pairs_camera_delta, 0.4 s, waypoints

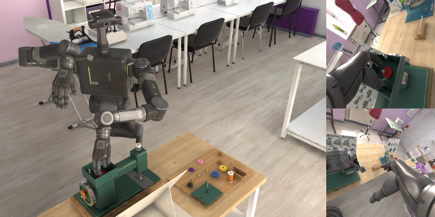R -414 -41 1494, 1 85 52, -17 52 -84, 96, tips 15 -12 123, 21 106 124, 4 106 125, -13 107 122, -28 104 102. L -282 264 1510, 1 85 52, 5 -52 85, 48, tips 15 -15 124, 24 -79 126, 6 -79 125, -10 -40 66, -21 -39 59. Base. Camera 1280, -1 -85 -52

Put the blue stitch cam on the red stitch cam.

R: position x=+0 y=+0 z=+0 rotation rx=-0.1 ry=+0.0 rz=+0.1 thumb thumb_x=+0 thumb_y=+0 thumb_z=+0 | L: position x=-1 y=-19 z=-11 grip=+1 thumb thumb_x=+0 thumb_y=+0 thumb_z=+0 index index_x=+0 index_y=-1 index_z=+0 middle middle_x=-1 middle_y=+0 middle_z=+0 ring ring_x=+0 ring_y=+0 ring_z=+1 little little_x=+0 little_y=+0 little_z=+1 | base forward=+0 left=+0 turn_left=+0.0
